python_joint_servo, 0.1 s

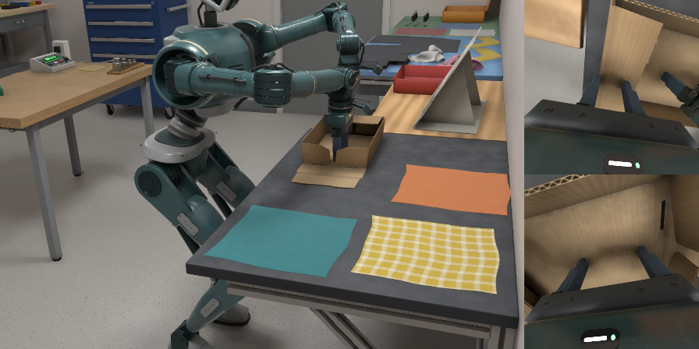R joints 93 23 -98 100 -89 82 -105, 430 -49 795, 1 0 -100, 3 -100 0, 90. L joints 108 37 -105 111 101 -82 73, 410 126 857, 1 2 -100, 2 -100 -2, 39. Torso joints 256. Base. Camera 808 -1572 1358, -35 86 -37, 93 36 -4
right.servo_j([1.615, 0.405, -1.716, 1.745, -1.557, 1.436, -1.840])
right.gripper.move(0.090)
left.servo_j([1.879, 0.638, -1.829, 1.942, 1.762, -1.436, 1.279])
left.gripper.move(0.039)
torso.move(0.256)
base.move(0.000, 0.000, 0.000)

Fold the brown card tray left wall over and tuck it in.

right.servo_j([1.608, 0.401, -1.720, 1.732, -1.553, 1.435, -1.850])
left.servo_j([1.823, 0.658, -1.856, 1.941, 1.724, -1.380, 1.259])
left.gripper.move(0.033)
torso.move(0.253)
